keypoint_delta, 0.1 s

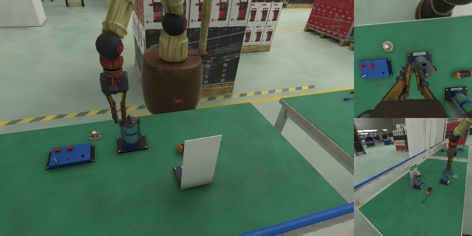R -202 526 699, 0 100 0, 97 0 23, 13. Base. Camera 677, 3 60 80, 100 -4 0

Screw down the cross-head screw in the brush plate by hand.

R497500498509500486492500516
